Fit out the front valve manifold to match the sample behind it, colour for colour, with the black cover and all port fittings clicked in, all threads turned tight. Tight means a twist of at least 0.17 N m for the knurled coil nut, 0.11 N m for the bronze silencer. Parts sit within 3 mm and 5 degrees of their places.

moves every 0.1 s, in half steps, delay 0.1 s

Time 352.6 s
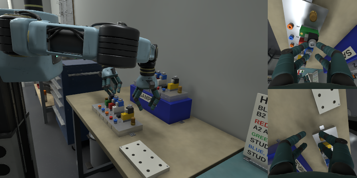C517 R515576431500600500402500482032t519476631i519524631m481524631r481477631e491510359 L474581490522593471580500560018t519517631i519483631m481485631r481515630e413507559

L485498493498652500500m500511495r500489495e561490486
Re500500500 L485498495498654500500t500489497i500514495m500508497r500492497e574490477
L484498498498656500500e582492472
L484498502498656500500e589494463
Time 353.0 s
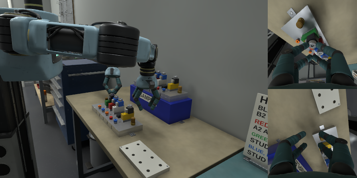C517 R515576431500600500402500482032t519476631i519524631m481524631r481477631e491510359 L471581489491593464597501477015t519516631i519484631m481494627r481507627e424505556

L484498504498654500500i500515494e588496457
L485498508500654500500e586494451
L487498509500654500500
L491500511500656500500
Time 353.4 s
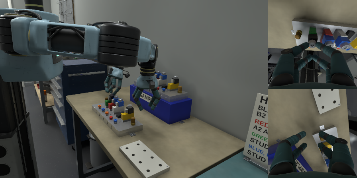C517 R515576431500600500402500483032t519476631i519524631m481524631r481477631e491510358 L469581491466593484542500409015t519515631i519484631m481494628r481507627e437504549

L493500513500654500500t499491497i500514495m500503499r500496499
L497500512502654500500i500513495r500497499e550486459
L499500514502654500500t499492497e542482460
L503500514502656500500i501513495m500502499r500498499
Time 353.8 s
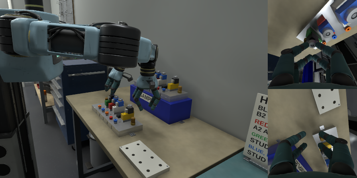C517 R515576431500600500402500483032t519476631i519524631m481524631r481477631e491510358 L469581494467593516456499410015t519515631i519484631m481494628r481507628e446502542

L507500511502656500500t499493497i501512496
L509500509502654500500m500501499r500499499
L511500507502654500500m500502499r500498499e496474502
L511500505502646500500t500494498i500510496
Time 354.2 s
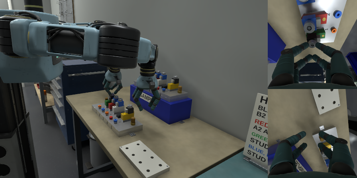C517 R515576430500600500402500483032t519476631i519524631m481524631r481477631e491510358 L471581495492593536402500479015t519515630i519483631m481493628r481507628e448499540

L508500503502610500500t500498500i500504499m500501500r500499500
L504500502500560498500t500501500i500499500m500499500r500501500
L498500504500482498500t500503500i500497500m500497500r500503500
L492500505500414498500t500504500i500496500m500496500r500504500
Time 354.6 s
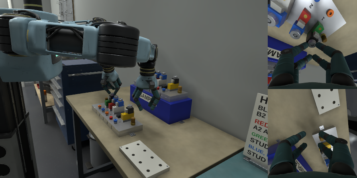C517 R515576431500600500402500482032t519476631i519524631m481524631r481477631e491510359 L473581495513593535406500535018t519516631i519482631m481492628r481508628e446497542

L488500501500370500500
L485498495500352500500t500501500i500499500m500494501r500505501
L483498492502348500500t500501500m500493502r500507502e504520498
L483498492502348500500m500493502r500507502e491516511
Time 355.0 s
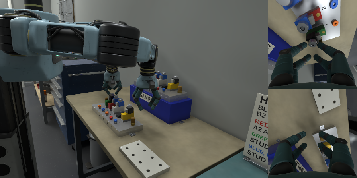C517 R515576431500600500402500482032t519476631i519524631m481524631r481477631e491510359 L471581496490593536403500475025t519520631i519479631m481488628r481511628e448500541

L487498489502348500500m500494502r500506502e482516518
L491498489500348500500e469514529
L493500487500348500500r500503501
L497498486500346500500
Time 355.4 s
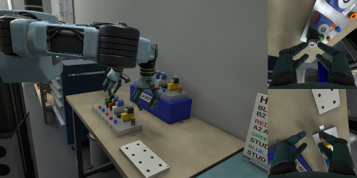C517 R515576431500600500402500483032t519476631i519524631m481524631r481477631e491511358 L468581493464593512469500405025t519520631i519479631m481481631r481519631e443504545

L498500484500346500500m500499500
L503500486500346500500
L505500487500348500500e424504544
L509498489500348500500e422500540
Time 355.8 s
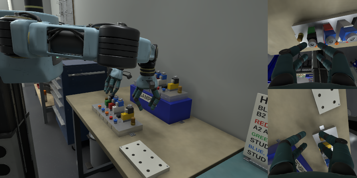C517 R515576431500600500402500483032t519476631i519524631m481524631r481477631e491511358 L469581490469593480555500417025t519520631i519479631m481480631r481520631e432506553

L511498491500348500500e419500536
L512498495498348500500e419504530
L512498497498346500500e426504523
L512498501498346500500
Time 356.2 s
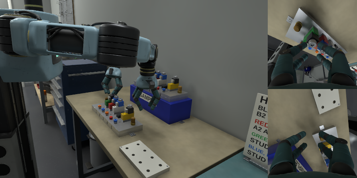C517 R515576431500600500402500482032t519476631i519524631m481524631r481477631e491510359 L472581489497593464600500491025t519520631i519479631m481480631r481520631e418506558

L512498501498346500500
L510498503498356500500
L506496501498396498500
hold
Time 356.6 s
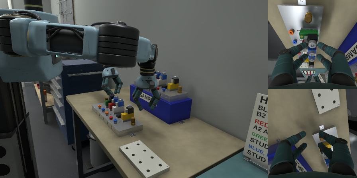C517 R515576431500600500402500482032t519476631i519524631m481524631r481477631e491510359 L474581490525593473572500570025t519520631i519479631m481480631r481520631e412507559

hold
L500500500500494500500
hold
hold
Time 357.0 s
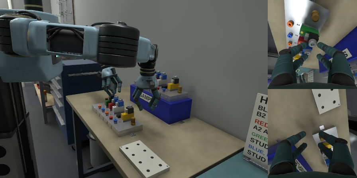C517 R515576431500600500402500482032t519476631i519524631m481524631r481477631e491510359 L475581490530593477560500580025t519520631i519479631m481480631r481520631e412508559

L498498498
L498498498500498500500t500496500i500506500m500504500r500495500
L498498498500492500500
L496500496500516500500t500496500i500506500m500504500r500495500
L493500493502566500500t500499500i500503499m500501500r500498500
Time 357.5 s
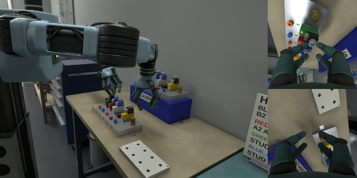C517 R515576431500600500402500482032t519476631i519524631m481524631r481477631e491510359 L475581490530593478558500581019t519518631i519483632m481483631r481517631e412508559

L489500493502614500500t500495499i500508497m500506498r500494498e514490499
L487500493500642500500t500491496i500514494m500512495r500489495e532488495
L487498493498650500500t500490496i500515494m500513495r500488495e549488489
Re500498500 L485498493498654500500t500489496i500516494m500510496r500490496e567490481
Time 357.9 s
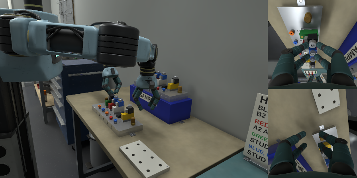C517 R515576431500600500402500483032t519476631i519524631m481524631r481477631e491510359 L473581489511593466595500532016t519517630i519484631m481491628r481509628e416506559

L484498498498654500500e578492474
L484498500498654500500e587494465
L484498504498654500500e588496459
L486498505498656500500e586496455
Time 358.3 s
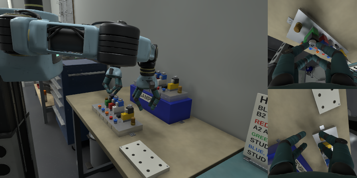C517 R515576431500600500402500483032t519476631i519524631m481524631r481477631e491510359 L470581490480593469584500446015t519516630i519484631m481493627r481506627e429505554

L487498509500656500500e583496450
L491500511500654500500e577494448
Re500506502 L493500513500654500500e566492451
L497500512500654500500e556490454
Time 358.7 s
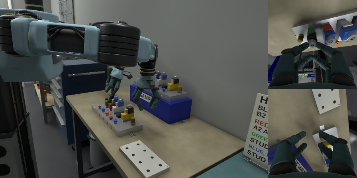C517 R515576431500600500402500483032t519476631i519524631m481524631r481477631e491509359 L469581492463593496510500401015t519516630i519484631m481493627r481506627e442504546

L499500512502656500500e544488461
L503500512502656500500e537486464
L505500512502654500500e524482476
L507500509502654500500e513482485
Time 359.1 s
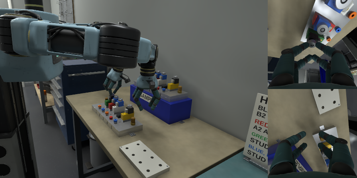C517 R515576431500600500402500483032t519476631i519524631m481524631r481477631e491510358 L470581495474593526428499430015t519515630i519484631m481493627r481506627e448501541

L511500507502654500500e502480496
L510500503500654498500e487478509
L510500501500632500500t500496499i500509497m500502499r500498499e481480516
L506500501500590500500t500499500i500499500m500501500r500501500e483486514
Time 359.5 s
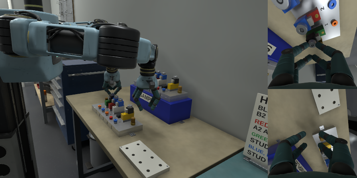C517 R515576430500600500402500482032t519476631i519524631m481524631r481477631e491511358 L472581496504593537401500512015t519515630i519484631m481493627r481506627e447498541

L500500502502522500500t500502500i500498500m500498500r500502500
L494500503502450498500t500504500i500497500m500496500r500504500
L490500501500396498500
L488500497500368498500t500502500r500502500
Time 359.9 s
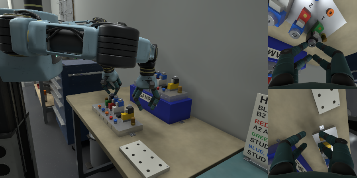C517 R515576431500600500402500482032t519476631i519524631m481524631r481477631e491510359 L473581496507593537402500519022t519518630i519480632m481491627r481509628e447498541

L485498495500358500500t500499500i500499500m500496501r500505501e508520495
L485498493500356500500t499500500m500493502r500507502
L485498491500358500500m500493503r500508503
L489498491502358500500t499501500i500500499m500494502r500506502
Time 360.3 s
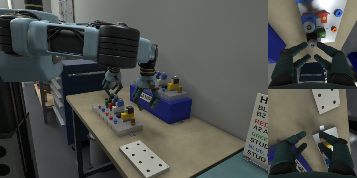C517 R515576431500600500402500482032t519476631i519524631m481524631r481477631e491510358 L470581495478593530419500441023t519519630i519479632m481485629r481514629e448502541

L491500489500358500500t500501501m500496502r500504502
L495500486500356500500m500497501r500503501e463512532
L495500486500356500500e452508539
L499498486500356500500e446504540
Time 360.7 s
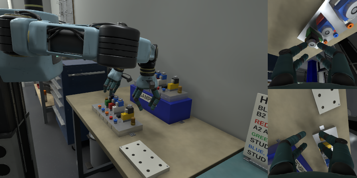C517 R515576431500600500402500483032t519476631i519524631m481524631r481477631e491511358 L468581493464593508479500402024t519520631i519480631m481481631r481519631e443504545

L501498488500356500500
L505498487500356500500
L507498489500356500500
L509498491500358500500
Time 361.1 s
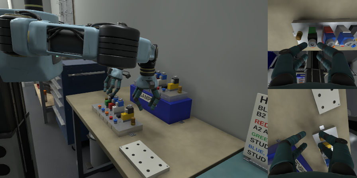C517 R515576431500600500402500482032t519476631i519524631m481524631r481477631e491510358 L469581490470593478560500420024t519520631i519479631m481480631r481520631e433505552

L511498493498358500500
L512498495498356500500e428502527
L510498497498378500500t500494500i500504500m500504500r500495500e443500518
L506498497498418500500e467500509
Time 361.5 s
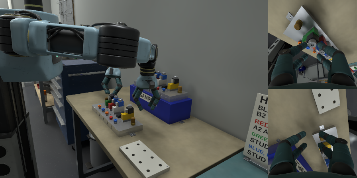C517 R515576431500600500402500483032t519476631i519524631m481524631r481477631e491510358 L472581489500593463600500501024t519520631i519480631m481480631r481520631e417506558

L500500498498482500500i500504500m500504500r500495500
L492500499500552500500i500501500m500501500r500499500
L488500499500604500500t500494497i500506498m500505498r500494498
L486500499500632500500t500490496i500512496m500511496r500489496e572494475
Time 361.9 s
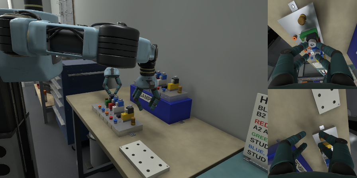C517 R515576431500600500402500483032t519476631i519524631m481524631r481477631e491511359 L472581489502593463600500506018t519517632i519482631m481484631r481515631e418506558

L484498502500642502500t500488495i500515494m500514494r500486494e583492468
L484498504500644500500t500489496m500510496r500490496e587492461
L486498505500644500500m500505498r500495498e580494460
L487498507500644500500r500496498e580494454
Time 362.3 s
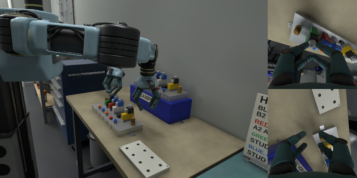C517 R515576431500600500402500483032t519476631i519524631m481524631r481477631e491510359 L470581490474593473573500431016t519516631i519484630m481493627r481506627e432505553

L491498511500644500500e574496453
L493498511500644502500e568492451
L497500512500644500500e556492456
L499500514500644500500e548490457
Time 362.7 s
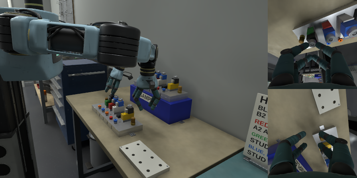C517 R515576431500600500402500482032t519476631i519524631m481524631r481477631e491510359 L469581492463593501497500400015t519515631i519483630m481493627r481506627e443504545

L501498514500644500500e535486468
L505498512502644500500e529484471
L507498509502644500500e518482482
L509502507500644500500t499495498i500509497m500499500r500501500e509482489
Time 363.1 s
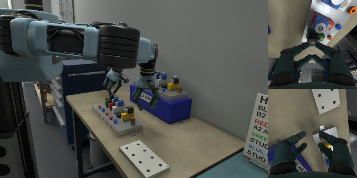C517 R515576430500600500402500482032t519476631i519524631m481524631r481477631e491510358 L470581495476593528424500435008t519512629i519487629m481493627r481506627e448501541

L513504505500644500500t500498500i500505499m500500501r500500501e498480500
L512504503500644500500t500497500i500506499m500502500r500498500
L510504499502624500500t500498500i500504499m500501500r500499500
L506504499502584500500t500503501i500499500m500495501r500505501
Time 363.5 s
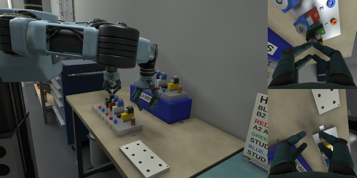C517 R515576431500600500402500482032t519476631i519524631m481524631r481477631e491510359 L472580496505593537401500513005t519510629i519489629m481492628r481507628e446497542

L502506500500522500500t500509502i500493502m500489503r500512503
L496506502500456500500t500511502i500491502m500488503r500513503
L490506503500406500500t500512503i500489503
L486506501500380500500t500510502i500489503
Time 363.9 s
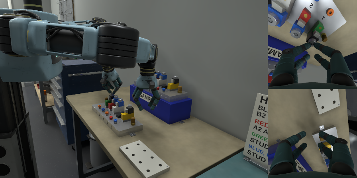C517 R515576431500600500402500483032t519476631i519524631m481524631r481477631e491510359 L473580496511593536404500529011t519514630i519487629m481484630r481516631e446497542

L486500497500372500500t500503500r500502500e511518491
L485498495502370500500t500499500i500499500
L487498491502370500500i500502500
L489498491500372500500
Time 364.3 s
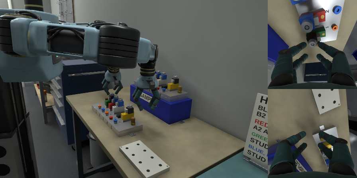C517 R515576431500600500402500482032t519476631i519524631m481524631r481477631e491511358 L471581496484593534409500459029t519522631i519477632m481480631r481520631e448501540

L491498493500394500500
L494500497500434500500
hold
hold
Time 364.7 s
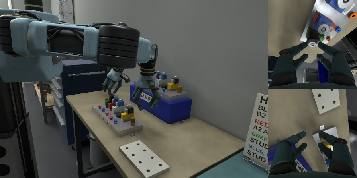C517 R515576431500600500402500483032t519476631i519524631m481524631r481477631e491511358 L469581494466593518453500412025t519521631i519479632m481480631r481520631e446504543

hold
hold
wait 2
L498500500
hold
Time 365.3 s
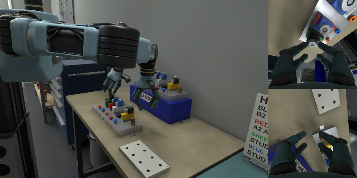C517 R515576431500600500402500482032t519476631i519524631m481524631r481477631e491511358 L469581494466593517454500411025t519521631i519479632m481480631r481520631e446504543

hold
L498500500500504500500t500494500i500506500m500506500r500495500
L498500500500508500500
L498500500500512500500t500494500i500507500m500506500r500495500
L498500500500514498500t500497499i500503499m500502499r500498499
L498500502500514498500t500488495i500518492m500515494r500485494
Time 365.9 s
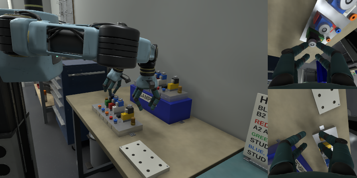C517 R515576431500600500402500483032t519476631i519524631m481524631r481477631e491511358 L469581494467593518450500413018t519517632i519483632m481486631r481516631e446504543

L500500502500518500500t500480490i500531483m500526485r500474486
L500500504500538500500t500478488i500534480m500527483r500473484e509490491
L502500504500562500500t499479490i500532482m500519489r500481489
L507500505500580500500i500533481m500519488r500481488
